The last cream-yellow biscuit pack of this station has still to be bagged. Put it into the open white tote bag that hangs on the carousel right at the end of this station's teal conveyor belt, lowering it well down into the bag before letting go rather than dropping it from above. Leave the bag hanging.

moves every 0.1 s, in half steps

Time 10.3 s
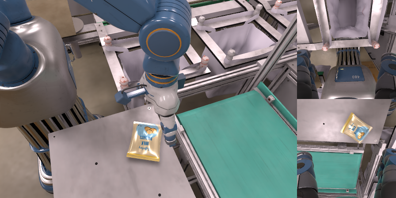C554 R510598308500600500465500594114t500428616i515570617m485570617e443509321 L486600427500600500535500406115t500572616i515429617m485429617e419508439

hold
R498506500500508500500 L496498506
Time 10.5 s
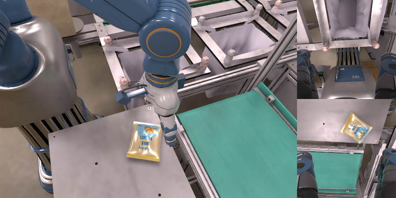C554 R510598308500600500466500594114t500428616i515570617m485570617e443509321 L486600427500600500535500406115t500572616i515429617m485429617e419508439

R496518502500520500500 L494498516
R496532506500534500500 L490496526
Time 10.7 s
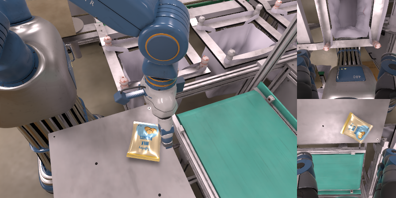C554 R510601309500600500476500597114t500428616i515570617m485570617e443509321 L485600429500600500535500406115t500572616i515429617m485429617e419507440

R494544508500548500500 L486496536
R492554510500560500500 L484496544
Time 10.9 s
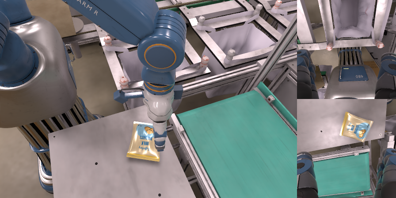C554 R510605309500600500490500599114t500428616i515570617m485570617e445510322 L484600433500600500535500406115t500572616i515429617m485429617e417507442

R490560510500568500500 L482494550
R492564510500572500500 L480492554
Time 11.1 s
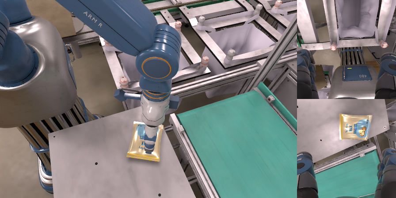C554 R508614311500600500523500597114t500428616i515570617m485570617e448511323 L481599440500600500535500406115t500572616i515429617m485429617e415506445

R492564512500574498500 L480494554
R490564512500572498500 L480494554
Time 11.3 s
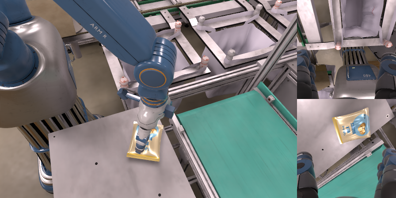C554 R507621312500600500549500587114t500428616i515570617m485570617e451513324 L479598446500600500535500406115t500572616i515429617m485429617e412505447

R490564512500572500500 L480494552
R490566510500572500500 L480492554
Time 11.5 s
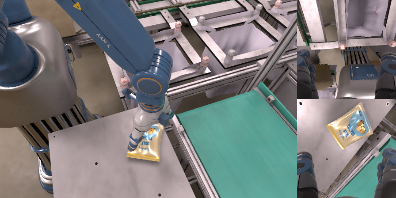C554 R506628313500600500571500570114t500428616i515570617m485570617e455516326 L477598451500600500535500406115t500572616i515429617m485429617e410504450

R492566510500572500500 L480494554
R492564510500572500500 L480494554
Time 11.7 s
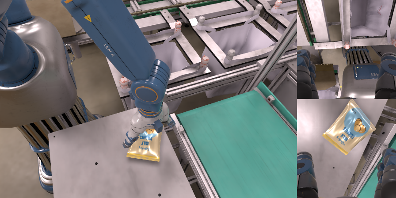C554 R506636315500600500588500548114t500428616i515570617m485570617e460519328 L474597458500600500535500406115t500572616i515429617m485429617e408504453

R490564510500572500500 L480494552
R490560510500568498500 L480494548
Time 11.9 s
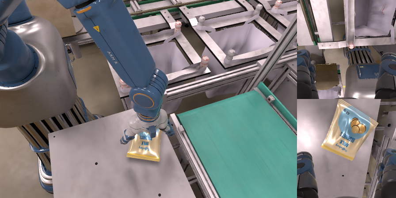C554 R505643316500600500598500522114t500428616i515570617m485570617e464523330 L472596463500600500535500406115t500572616i515429617m485429617e406504455

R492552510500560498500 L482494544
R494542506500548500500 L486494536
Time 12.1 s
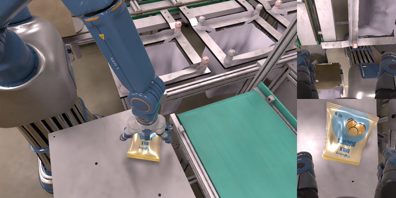C554 R504647316500600500600500505114t500428616i515570617m485570617e467526332 L471596467500600500535500406115t500572616i515429617m485429617e404504456

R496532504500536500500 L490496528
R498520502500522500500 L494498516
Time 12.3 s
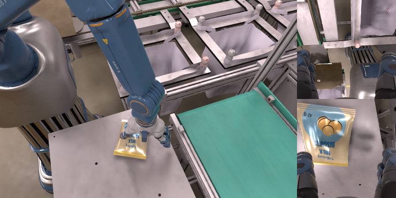C554 R504651317500600500599500490114t500428616i515570617m485570617e470529333 L470595470500600500535500406115t500572616i515429617m485429617e403504458

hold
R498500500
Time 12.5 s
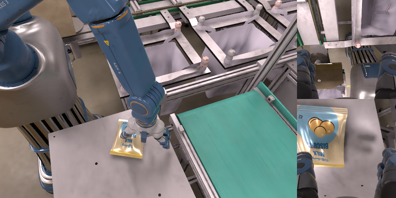C554 R504652317500600500599500486114t500428616i515570617m485570617e470530333 L469595471500600500535500406115t500572616i515429617m485429617e403504458

hold
hold
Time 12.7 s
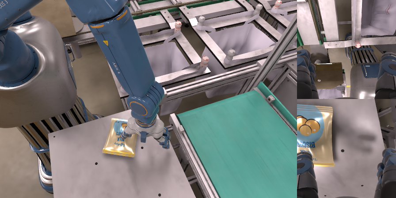C554 R503652317500600500599500486114t500428616i515570617m485570617e470530333 L469595471500600500535500406115t500572616i515429617m485429617e403504458

R474496506
R448492510
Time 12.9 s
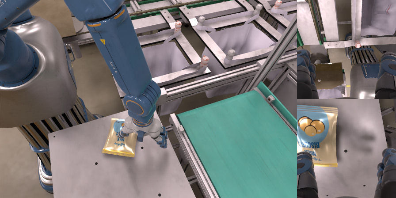C554 R501652318500600500599500486114t500428616i515570617m485570617e469529333 L470595471500600500535500406115t500572616i515429617m485429617e403504458

R430488512500502500500
R424488512
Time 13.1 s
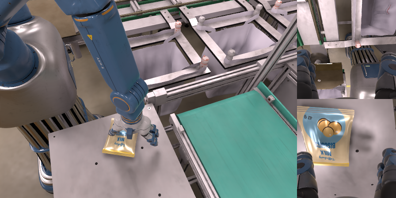C554 R494651319500600500599500486114t500428616i515570617m485570617e467525332 L469595471500600500535500406115t500572616i515429617m485429617e403504458

R432490512
R448492510
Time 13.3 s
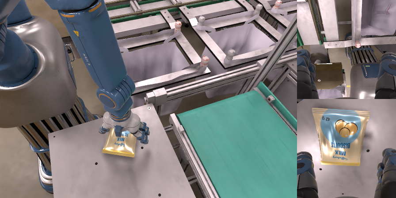C554 R486650320500600500599500486114t500428616i515570617m485570617e464522331 L469595471500600500535500406115t500572616i515429617m485429617e403504458

R472496506
hold
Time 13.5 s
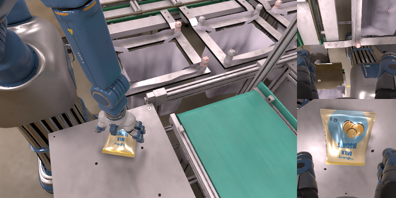C554 R482649321500600500599500486114t500428616i515570617m485570617e462521331 L469595471500600500535500406115t500572616i515429617m485429617e403504458

R498500500
hold
R498502498
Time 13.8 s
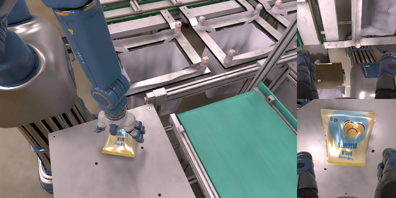C554 R482649321500600500599500486114t500428616i515570617m485570617e462521331 L470595471500600500535500406115t500572616i515429617m485429617e403504458

R498510490
R498520482
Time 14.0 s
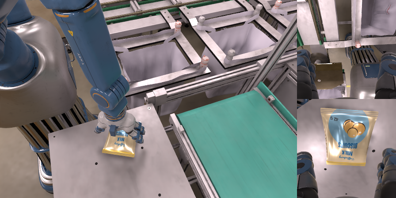C554 R482650320500600500599500486114t500428616i515570617m485570617e463522330 L469595471500600500535500406115t500572616i515429617m485429617e403504458

R496530478
R496536480
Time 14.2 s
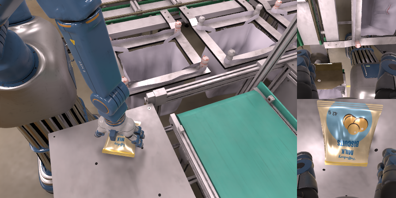C554 R482653318500600500599500486114t500428616i515570617m485570617e464524327 L469595471500600500535500406115t500572616i515429617m485429617e403504458

R498538488
R500538496
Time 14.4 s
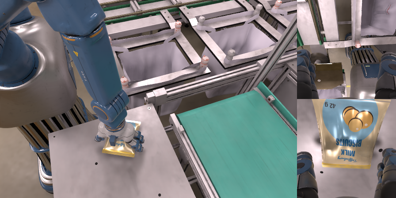C554 R482658316500600500599500486114t500428616i515570617m485570617e466528325 L469595471500600500535500406115t500572616i515429617m485429617e403504458

R500530500
R500518500
